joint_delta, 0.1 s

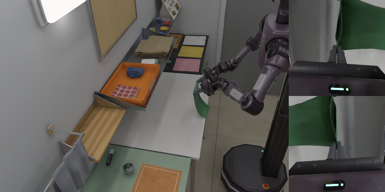R joints 14 38 -63 109 26 -44 -45, 511 -67 235, 81 20 -55, 56 0 83, 3. L joints 26 41 -77 109 28 -47 -36, 511 62 235, 81 -21 -55, -56 1 -83, 3. Torso joints 944. Base. Camera 362 1566 1324, 27 -76 -59, -96 -28 -8

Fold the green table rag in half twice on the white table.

R510485519464448504531497 L502487529465433510546498 B500500500
